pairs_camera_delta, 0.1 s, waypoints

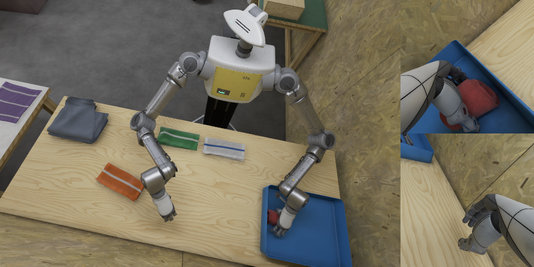R -147 350 894, -8 42 91, 42 84 -35, 35, tips 14 25 134, 25 77 135, 7 76 135, -11 76 131. L 417 487 1052, -8 41 91, 29 -86 42, 94, tips 10 4 134, 25 -106 135, 7 -106 135, -12 -106 131. Base. Camera 1150, 8 -42 -90

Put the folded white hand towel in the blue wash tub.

R: rotation rx=+0.2 ry=+0.2 rz=+0.3 grip=-1 thumb thumb_x=+0 thumb_y=+0 thumb_z=+0 index index_x=+0 index_y=+0 index_z=+0 middle middle_x=+0 middle_y=+0 middle_z=+0 | L: position x=-1 y=+2 z=-1 rotation rx=-0.5 ry=-0.3 rz=+0.0 grip=-1 thumb thumb_x=+0 thumb_y=+0 thumb_z=-1 index index_x=+0 index_y=+0 index_z=+0 middle middle_x=+0 middle_y=+1 middle_z=+0 ring ring_x=+0 ring_y=+0 ring_z=+0 | base forward=+0 left=+0 turn_left=+0.0
